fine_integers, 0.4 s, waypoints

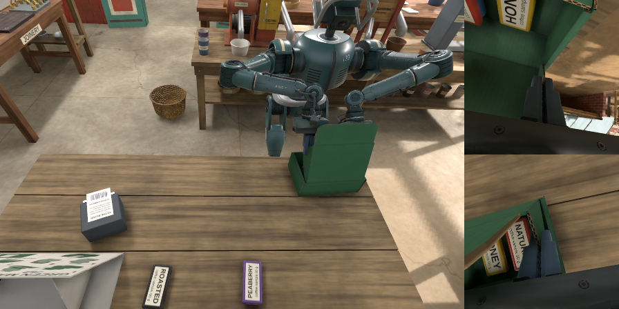R 502 -189 172, 46 -1 -89, -6 -100 -2, 2. L 492 27 138, 74 4 -67, -7 100 -2, 2. Base. Camera 1101 -560 828, -67 11 -73, 11 99 5
50179,-18918,17192,-30483,1006,-7378,213,49236,2669,13845,-860,23079,126,209,0,0,0

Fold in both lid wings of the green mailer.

48521,-18501,15251,-29488,1061,-10455,42,48186,2387,11412,-1036,21204,72,123,12,-18,0
